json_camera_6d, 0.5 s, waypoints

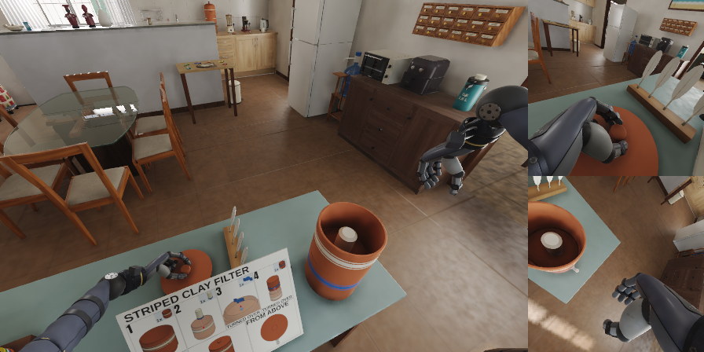R 453 27 549, 33 88 34, -35 -23 91, 42, tips 16 18 124, 21 75 125, 4 75 125, -12 76 122, -28 78 109. L -288 338 775, 77 48 43, 1 66 -75, 29, tips 15 -23 124, 24 -66 126, 6 -69 126, -10 -40 66, -21 -40 60. Base. Head -12 41. Camera 801, 0 -75 -66
{"right": {"position": [0.453, 0.027, 0.549], "rotation": [-0.878, 0.420, -0.232, -0.348, -0.226, 0.910], "gripper": 0.042, "thumb": [0.016, 0.018, 0.124], "index": [0.021, 0.075, 0.125], "middle": [0.004, 0.075, 0.125], "ring": [-0.012, 0.076, 0.122], "little": [-0.028, 0.078, 0.109]}, "left": {"position": [-0.288, 0.338, 0.775], "rotation": [0.642, -0.580, -0.501, 0.011, 0.660, -0.751], "gripper": 0.029, "thumb": [0.015, -0.023, 0.124], "index": [0.024, -0.066, 0.126], "middle": [0.006, -0.069, 0.126], "ring": [-0.010, -0.040, 0.066], "little": [-0.021, -0.040, 0.060]}, "base": [0.000, 0.000, 0.000], "head": [-0.214, 0.719]}

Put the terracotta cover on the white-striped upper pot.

{"right": {"position": [0.453, 0.027, 0.549], "rotation": [-0.878, 0.419, -0.232, -0.348, -0.226, 0.910], "gripper": 0.042, "thumb": [0.016, 0.018, 0.124], "index": [0.020, 0.075, 0.125], "middle": [0.004, 0.075, 0.125], "ring": [-0.013, 0.076, 0.121], "little": [-0.028, 0.078, 0.109]}, "left": {"position": [-0.288, 0.319, 0.758], "rotation": [0.643, -0.577, -0.504, 0.002, 0.659, -0.752], "gripper": 0.010, "thumb": [0.017, -0.049, 0.117], "index": [0.022, -0.053, 0.122], "middle": [0.005, -0.057, 0.121], "ring": [-0.010, -0.040, 0.061], "little": [-0.021, -0.040, 0.055]}, "base": [0.000, 0.000, 0.001], "head": [-0.214, 0.719]}
